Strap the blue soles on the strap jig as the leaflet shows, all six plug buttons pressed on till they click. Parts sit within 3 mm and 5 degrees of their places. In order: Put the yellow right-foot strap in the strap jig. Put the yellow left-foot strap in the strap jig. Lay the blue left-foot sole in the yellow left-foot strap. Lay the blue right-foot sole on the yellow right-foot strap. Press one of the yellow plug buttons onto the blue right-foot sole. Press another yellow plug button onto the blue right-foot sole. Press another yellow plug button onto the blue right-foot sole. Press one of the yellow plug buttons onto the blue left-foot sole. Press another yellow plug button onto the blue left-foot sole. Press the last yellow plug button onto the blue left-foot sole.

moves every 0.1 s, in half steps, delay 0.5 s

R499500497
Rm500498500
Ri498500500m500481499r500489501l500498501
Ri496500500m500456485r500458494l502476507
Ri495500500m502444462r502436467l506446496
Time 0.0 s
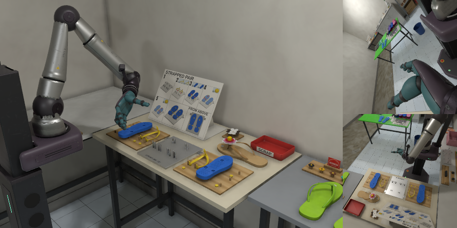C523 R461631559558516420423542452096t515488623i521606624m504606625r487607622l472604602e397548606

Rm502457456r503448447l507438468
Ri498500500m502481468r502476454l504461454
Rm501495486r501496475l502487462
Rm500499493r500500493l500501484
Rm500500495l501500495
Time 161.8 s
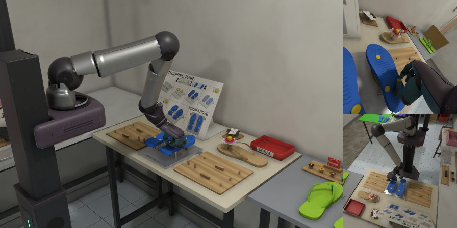C523 R499692601500600500598500479002t518534606i519557607m507544565r490542558l478541553e493568559

hold
hold
R498504499t499501500
R499498497i500496499
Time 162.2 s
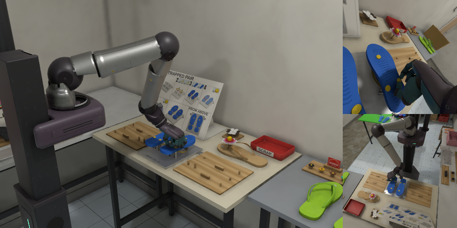C523 R499692601501600500598499479002t518534605i519558606m507544565r490542558l478541553e493568559

R499496497i500499500
Rt500499500i500501500
Rt500497500i499504499
Rt500494500i499506499
Rt500494502i499507501m500500504r500498503l500500502
Ri499505501m500500506r500498504l500500503
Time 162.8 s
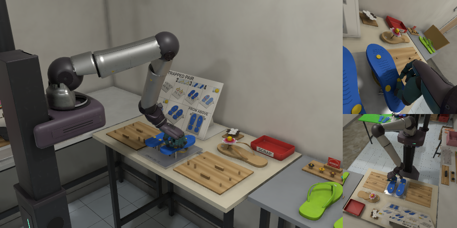C523 R499692601500600500598500479002t518534606i518558607m507544565r490542558l478541553e493568559

Rt499497500m500500506r500499503l500499503
Rt499497500i500502501m500500505r500500502l500500503
R498496499r500500502
R500492500r500500502l500500502
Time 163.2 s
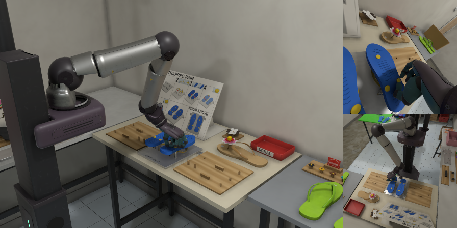C523 R499692600500600500598500479010t518529606i518563606m507544566r490542559l478541553e493568559

Rt500500501m500500501r500500502
R498494499t500501500r500500502
Rr500500502l501500501
hold
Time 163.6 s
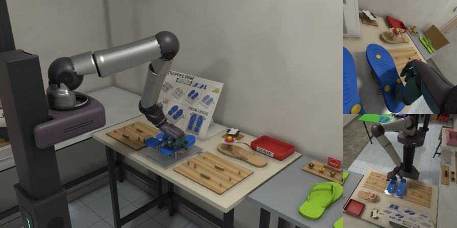C523 R499692601500600500598500479014t517526606i517567608m507544573r490541563l478540557e492568559

Rr500500501
Rl500499501
R500486500
R498464499e497474486
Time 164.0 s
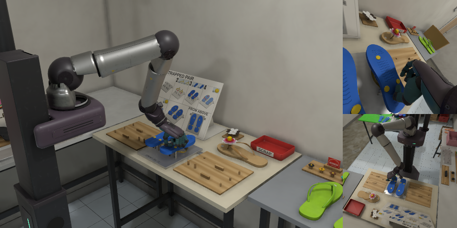C523 R499691601500600500598500479014t517527606i518567608m507544574r490540565l478540558e492567559

R498436489506502499500t499489502i498512500
R493414470514504497500t497486507i497516507
R488406448525508495500t497486507i498514506l501500500
R484410428533512490500t498492504e485426393
R479420418538514489500t500496501e483440378
R478430412541514488500e480456368
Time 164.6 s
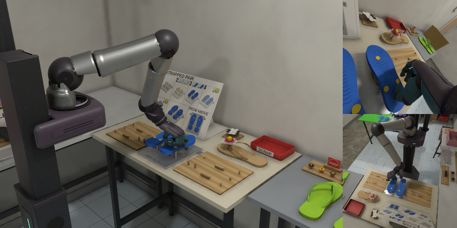C523 R499688601500600500598500479014t517527606i518567608m507544574r490540566l478539560e492563557

R477436414541514488500
R477442417541514488500
R478448427538514489500
R481458440531512492500
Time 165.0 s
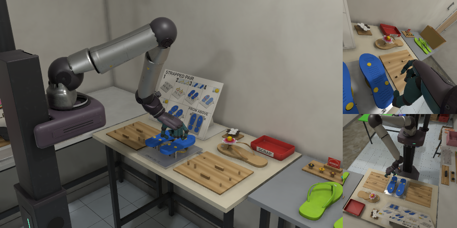C523 R498674593504599512597499475037t514512613i515583614m507544574r490540566l479539560e490551542

R486470458523508493500
hold
hold
hold
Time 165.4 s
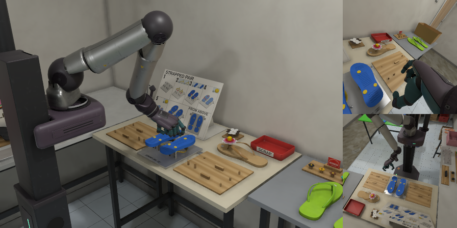C523 R495664582511594531595499468038t515510613i515583614m507544574r490540566l479539560e487547526

hold
hold
hold
hold
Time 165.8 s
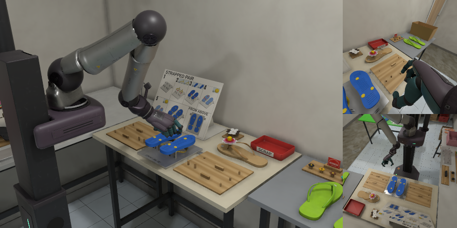C523 R493658574517588544593501463038t515510613i515583614m507544574r490540566l479539560e483545513

hold
hold
hold
hold
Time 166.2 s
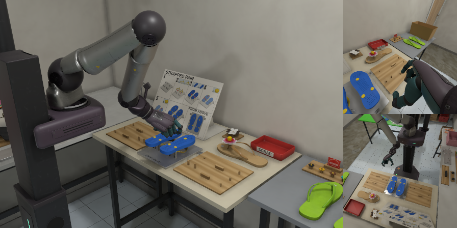C523 R493658574517588544593501463038t515510613i515583614m507544574r490540566l479539560e482545512

hold
hold
hold
hold
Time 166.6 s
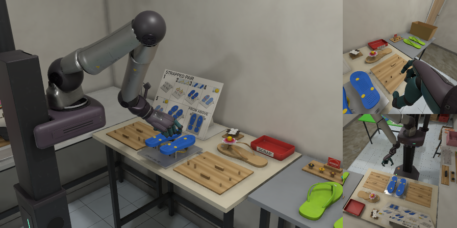C523 R493659574517588544593501463038t515510613i515583614m507544574r490540566l479539560e483545512

done
